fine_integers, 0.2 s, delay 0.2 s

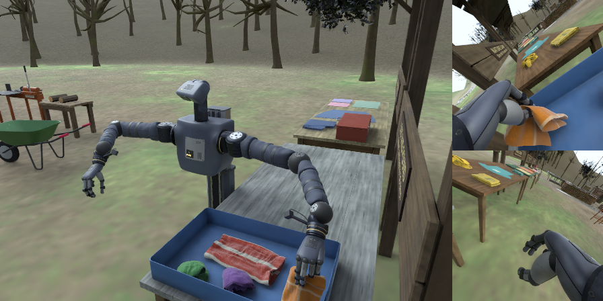R 516 -284 962, 8 26 -96, 100 1 9, 34, tips 15 22 124, 24 71 125, 6 71 125, -10 40 66, -22 39 60. L 549 707 934, 32 2 -95, -94 -5 -32, 0, tips 12 -40 125, 24 -49 125, 6 -53 125, -10 -42 56, -22 -42 51. Base. Camera 1266 896 1616, -80 -49 -34, -52 86 -2
51602,-28421,96203,-20986,-21398,-3692,3445,1502,2202,12429,2393,7147,12534,611,7147,12516,-979,3989,6603,-2164,3932,5951,54869,70687,93411,-20948,19812,-3267,0,1234,-4016,12457,2403,-4880,12528,557,-5322,12500,-963,-4250,5607,-2176,-4167,5102,0,0,0

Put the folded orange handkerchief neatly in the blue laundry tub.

51593,-28420,96213,-20987,-21401,-3696,3467,1527,2137,12461,2394,7129,12530,611,7138,12517,-982,3981,6602,-2147,3932,5954,51034,70044,91021,-20834,19682,-3570,0,2009,-7953,10236,1758,-2997,11596,438,-3517,11483,-1015,-4207,5620,-2117,-4089,5160,0,0,-3
